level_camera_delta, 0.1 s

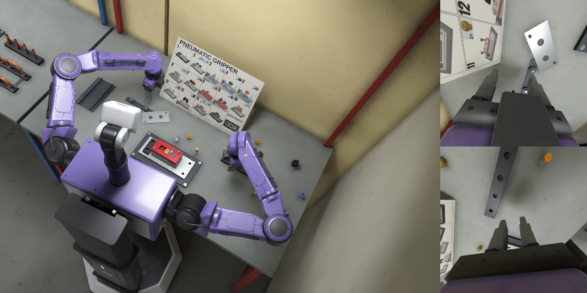R 235 1425 650, -1 100 1, 6 2 -100, 28. L -102 1463 1007, 0 100 0, -50 0 -87, 66. Base. Camera 1547, 12 88 45, 99 -13 0

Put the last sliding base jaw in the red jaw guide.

R575515456499492499500 L500500500 B500500500
